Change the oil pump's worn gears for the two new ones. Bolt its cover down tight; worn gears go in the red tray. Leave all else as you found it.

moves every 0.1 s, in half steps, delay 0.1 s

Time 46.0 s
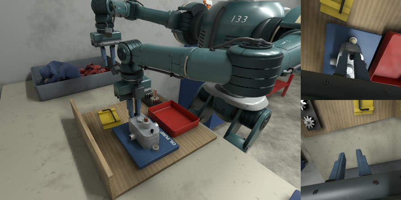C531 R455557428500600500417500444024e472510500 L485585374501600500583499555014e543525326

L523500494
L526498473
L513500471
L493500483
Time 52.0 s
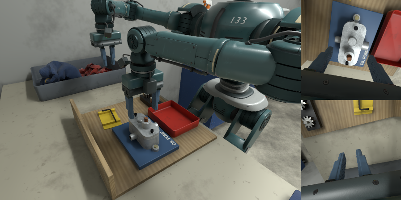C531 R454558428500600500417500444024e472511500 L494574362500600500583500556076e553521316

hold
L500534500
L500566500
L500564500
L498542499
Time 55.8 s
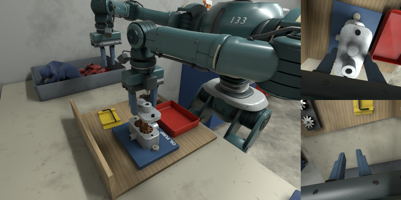C531 R454558428500600500417500444024e472511500 L494569361500600500583500556058e554519315

R524506460 L569498410
R545512424 L571500406
R557516408 L571500406
R557516408 L570500408
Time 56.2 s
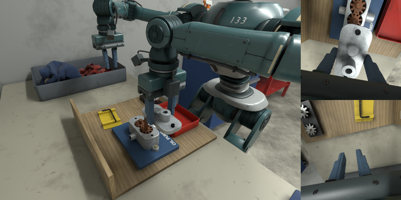C531 R461559417500600500417500444024e468510489 L510567341500600500583500556058e577518301

R554514409 L569500410
R555516407 L572500409
R554516409e497492405 L572500409
R557516408 L567500414
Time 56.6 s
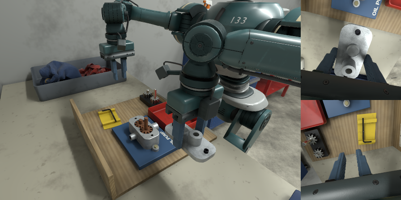C531 R471562399500600500417500444024e466510474 L523567323500600500583500556058e593519297

R556514410499500502500 L540500447
R554516409
R554518409 L500498500
R555524411
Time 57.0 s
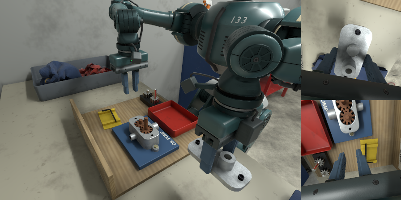C531 R484566377500600501417500444024e469510447 L532568311500600500583500556058e605520296

R556532414
R551536423
R532526454
hold
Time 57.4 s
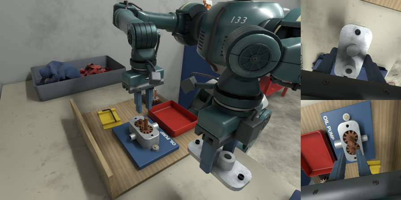C531 R495572361500600501417500444024e474513432 L532568311500600500583500556058e605520296

hold
hold
hold
hold
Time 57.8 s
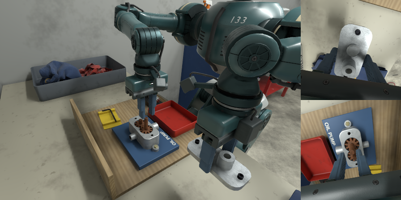C531 R496573359500600500417500444024e475513430 L532568311500600500583500556058e605520296

hold
R497526496
R496552495
R497552496
R498536499
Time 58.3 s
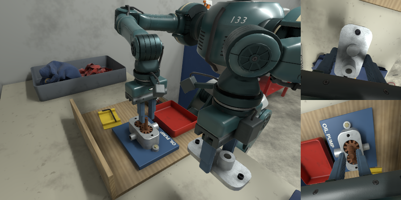C531 R496579358500600500417500444024e475516430 L532568311500600500583500556058e605520296

R500516500
hold
hold
R500500500500500500476
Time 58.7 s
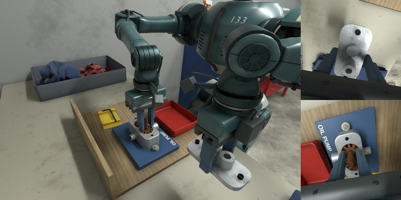C531 R495583358500600500417500444024e475519429 L532568311500600500583500556058e605520296

hold
hold
hold
hold
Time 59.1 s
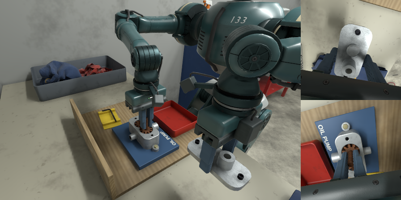C531 R495583358500600500417500444011e475519429 L532568311500600500583500556058e605520296

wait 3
R500470500e501476503
R500438500498500499500
R502420501491500495500
R510426507483500489500
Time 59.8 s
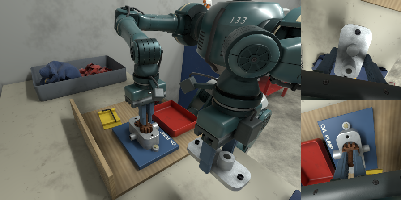C531 R495577358500600500417500444011e475515430 L532568311500600500583500556058e605520296

R530456532468500478500
R555486559455500469500
R567502577447500463500
R569504578447500463500
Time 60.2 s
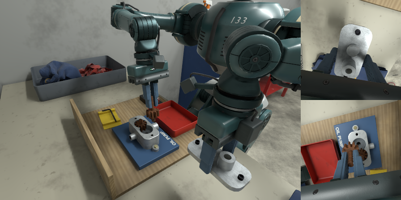C531 R502567364514596477417499444011e468515447 L532568311500600500583500556058e605520296

R566512572450500462500 L500498500
R557524563455500466500
R538554543471500478500
R520574522e511546538
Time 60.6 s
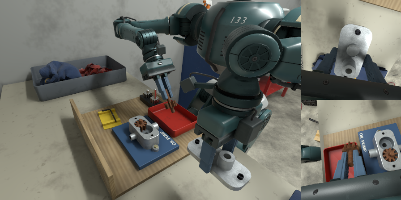C531 R515570380536575444417499445011e465531479 L532568312500600500583500556058e605520296

R507556508e505520507
Re502506501
hold
R502500501
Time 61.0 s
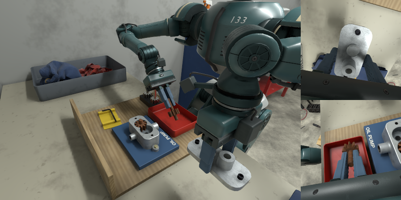C531 R517581382539571441417500445011e467537484 L532567311500600500583500556058e605520296

hold
hold
R497528501498500499500
R496554500
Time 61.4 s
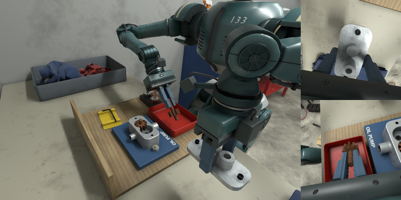C531 R517581382539571442417500445011e467537483 L532568311500600500583500556058e605520296

R496550500
R499530502
hold
R500502500
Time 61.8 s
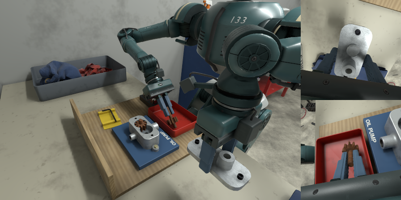C531 R517591382539570441417500445011e468542484 L532568311500600500583500556058e605520296

hold
hold
R500500500500500500500
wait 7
R500500500500500500513
hold
hold
hold
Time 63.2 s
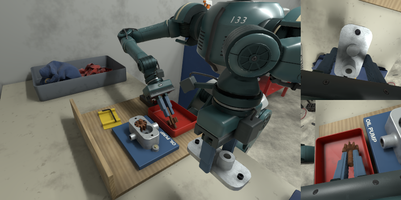C531 R517591383540570441417500445011e468542484 L532568311500600500583500556058e605520296

hold
hold
hold
hold
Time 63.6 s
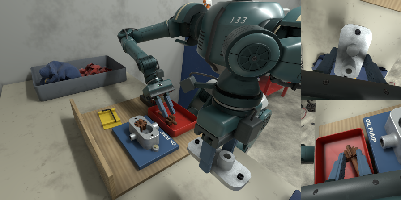C531 R517591383540570441417500445024e468542484 L532568311500600500583500556058e605520296

hold
hold
R496456503519500515500
R489416503538498527500
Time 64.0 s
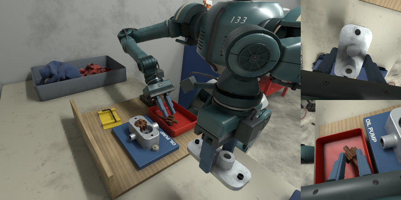C531 R516591383539572442417501445024e468542484 L532568312500600500583500556058e605520296

R470422488546500532500
R448450470546500532500
R426474451546500532500e506428380 Le500502500
R412494439545500531500e519442381
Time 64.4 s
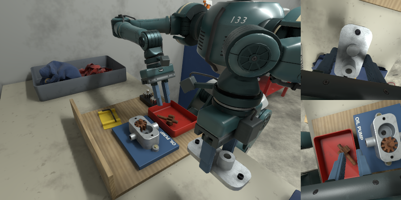C531 R508576379520593470417500444024e464526465 L532568312500600500583500556058e605520296

R412508436541500529500 Le497498501
R422514442536500526500
R453510465521500516500
R483508489508500507500
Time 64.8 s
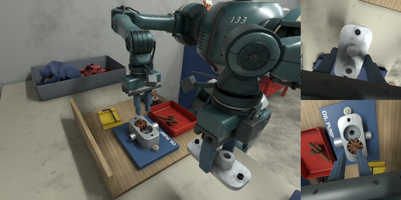C531 R491577366501600499417501445024e470516440 L532567311500600500583500556058e605520296

R496502500
hold
hold
R500524500
